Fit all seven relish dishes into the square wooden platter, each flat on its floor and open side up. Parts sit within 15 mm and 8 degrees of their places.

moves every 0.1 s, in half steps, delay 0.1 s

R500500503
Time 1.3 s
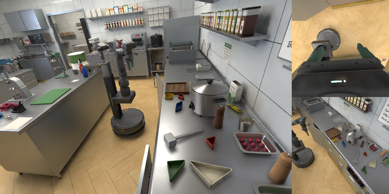C528 R451607629500600500479500402110e411575708

R500496503
R501490502e500490500
R501480502e500480500
R500472503e500470500
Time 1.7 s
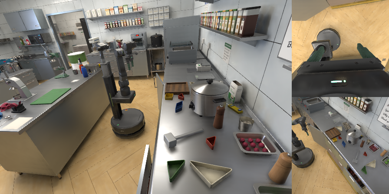C528 R451605629500600500479500402110e411574708

R498464501e500464500
R500456500e500460500
R501450502e502460499
R500452503e502460499
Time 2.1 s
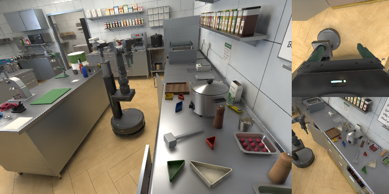C528 R451596629500600500479500402110e411567708

R500454503e500460500
R500458503e500458500
R501460502e500460500
R500458500e500460500
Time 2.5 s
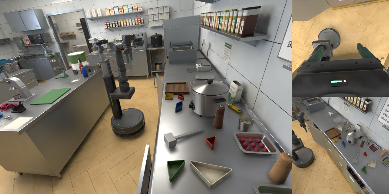C528 R451586629500600500479500402110e411558707

R498456501e500458500
R500456503e498458501
R500456503e498458501
R500456503e500458500
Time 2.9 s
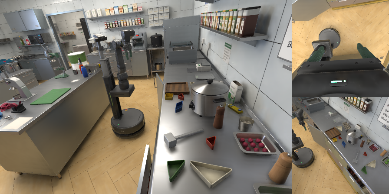C528 R451577629500600500479500402110e411548707

R500460503e500458500
R501460502e500460500
R501458502e500460500
R500460503e500460500
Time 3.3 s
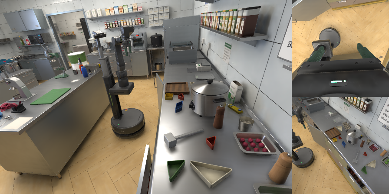C528 R451567629500600500479500402110e411539707

R498460501e500460500
R498460501e500460500
R501458502e500460500
R501458502e500460500
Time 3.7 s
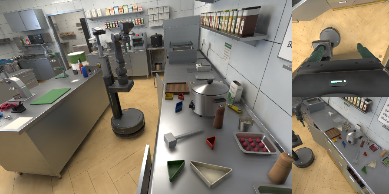C528 R451558629500600500479500402110e411530707

R500458503e500460500
R500460503e498460501
R500460503e500460500
R500462503e500460500
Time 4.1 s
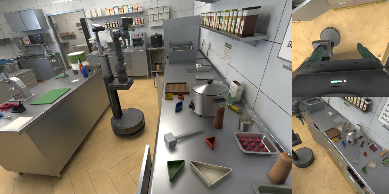C528 R451549629500600500479500402110e411521707

R500468503e498460501
R501476502e498464504
R501484502e498478501
hold
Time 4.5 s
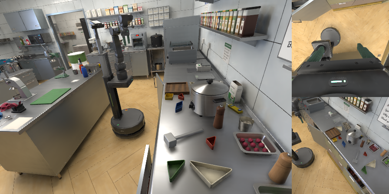C528 R451543629500600500479500402110e411512708

hold
hold
hold
R509506499
R523518494
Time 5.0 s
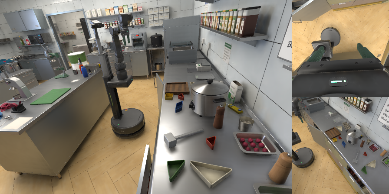C528 R451543629500600500479500402110e411511708

R544534486
R563550477500498500500
R581564472
R591572469500496500500
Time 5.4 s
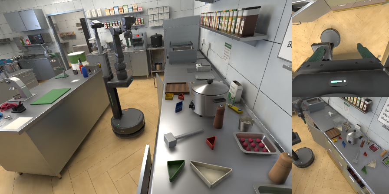C528 R460550626500600500479500402110e415512704

R593574468
R593574468499498498500
R593574468499496498500
R591574469
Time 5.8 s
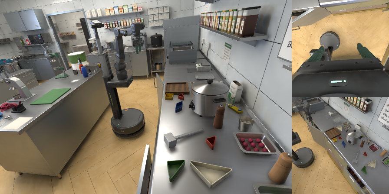C528 R481567618500600500481500402110e428516693

R588572469499498498500
R585568471499498498500
R575560474500498500500
R564550479500498500500
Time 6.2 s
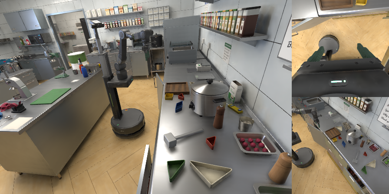C528 R501584611500600500484500401110e443524683

R546538485
R530524491
R517512496
R507504500
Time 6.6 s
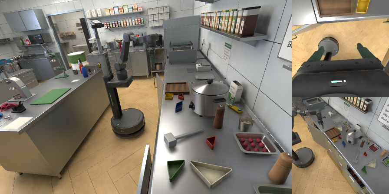C528 R513593607499600500485500401110e453531677

hold
R500498503
hold
hold
hold
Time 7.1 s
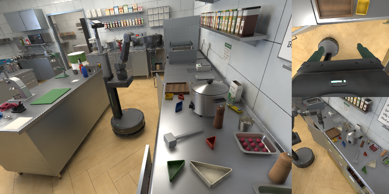C528 R514594606499600500485500401110e454531676

hold
hold
R496496505
R495496506
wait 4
B502496500
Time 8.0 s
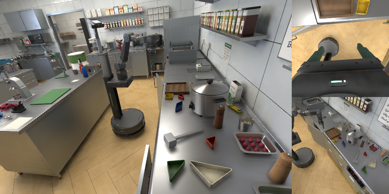C528 R514594607499600500485500401110e453531677

B504491500
B506486501
B509481501
B511476501
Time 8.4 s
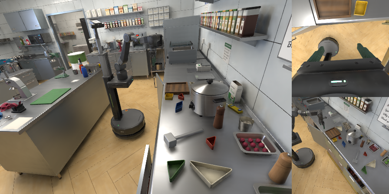C528 R515593602499600500485500401110e454531673

B513472501
B515468502
B517464502
B518459502
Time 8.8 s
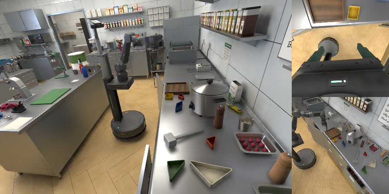C528 R519593589499600500485500401110e457531660

B520455502
R497498500 B522452502
B524449502
B525445502
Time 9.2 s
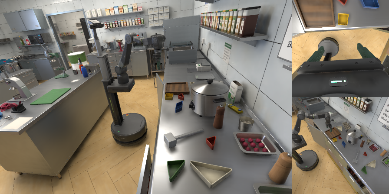C528 R524593567500600500486500401110e462531639

B526443503
B527441503
B529439503
B529437503
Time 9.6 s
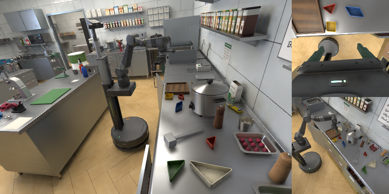C528 R532593540499600500487500401110e469531613

B529436503
B530435503
B531434503
B530434503
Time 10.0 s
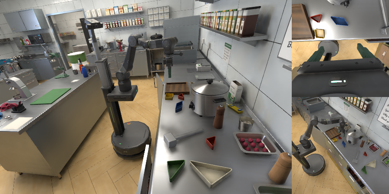C528 R540593511500600500488500401110e477531583

B530435503
B530435502
B529436502
B528438503
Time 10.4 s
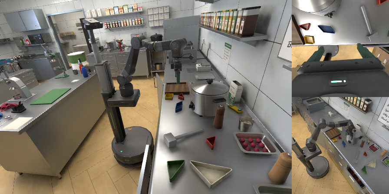C528 R549593481499600500488500401110e485531552

B528440503
B527442503
B526444503
B524447502
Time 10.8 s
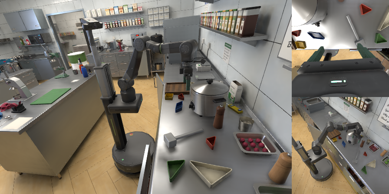C528 R558594453499600500489500401110e493531524

B523450502
B521453502
B520457502
B518461502
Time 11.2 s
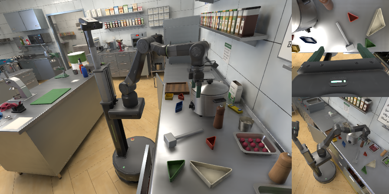C528 R565593431499600500490500400110e500531500

B516466502
B514470501
B512474501
B510479501
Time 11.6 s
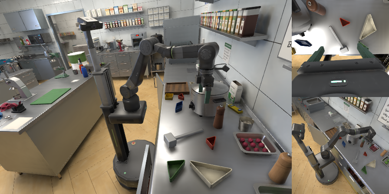C528 R570593416499600500490500400110e505531484

B507484501
B505489500
B503493500
hold
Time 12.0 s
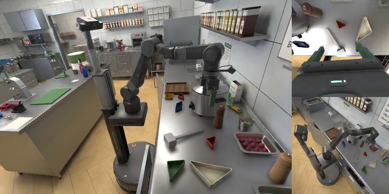C528 R572593409499600500491500400110e507531476

hold
hold
R491508496500500500460
R478520488500500500460
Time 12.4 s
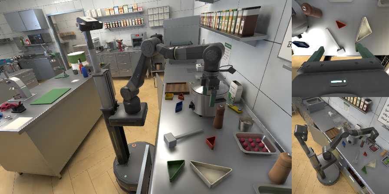C528 R572594409500600500491500400110e507531475

R460536478500498500460
R444552471
R432568463500496500500
R425576455499496498460
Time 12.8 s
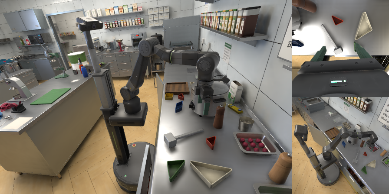C528 R562604403499600500492500400085e504530473

R421580453499496498460
R420580456500494500464
R422580455498494501500
R422580455498496501500
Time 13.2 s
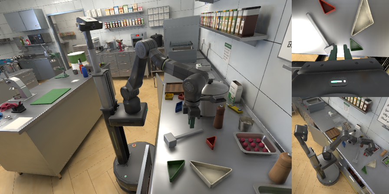C528 R545622392500600501496501400020e499531467

R424580458500496500500
R430578459500496500500
R437570464498496501500
R447560472
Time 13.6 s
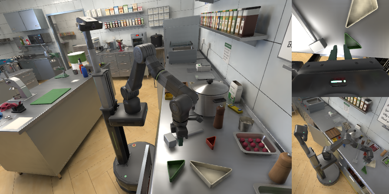C528 R529640382500600501499501400020e496535457

R462546481499498498500
R476532489
R487518494
R494508499
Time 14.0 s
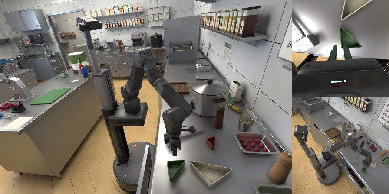C528 R522650378501600500501500400020e495539450

hold
hold
R499498503
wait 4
R501498502
hold
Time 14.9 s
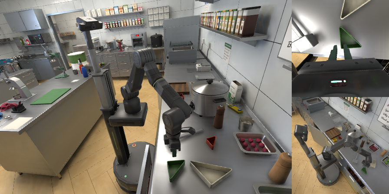C528 R521651377500600500501500400020e495540450

hold
hold
R497510502
R494524501
R496540500
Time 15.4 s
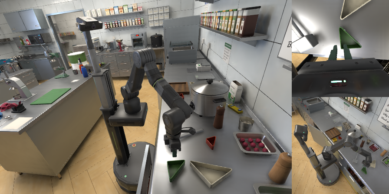C528 R522652377500600500501500400020e495540449

R498548501
R499550503
R498544501
R497530502
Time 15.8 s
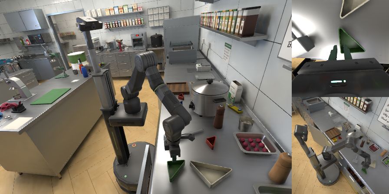C528 R521662377500600500501500400020e498545445

R498514504
R499504503
hold
hold
